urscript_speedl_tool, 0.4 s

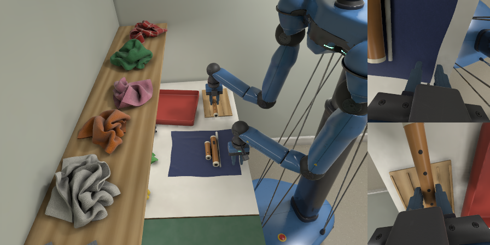R 103 1006 1252, 2 100 0, -100 2 0, 28. L 181 1060 841, 0 100 0, 100 0 -1, 28. Base. Camera 1855, -5 68 73, 100 8 0

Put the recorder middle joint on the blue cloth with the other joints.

speedl(in_tool([0.187, 0.041, -0.016, 0.02, -0.01, 0.00]), a=5) # right
rq_move(193) # right
speedl(in_tool([0.002, 0.000, 0.022, 0.00, 0.00, 0.00]), a=5) # left
rq_move(180) # left
set_base([0.000, 0.000, 0.000])
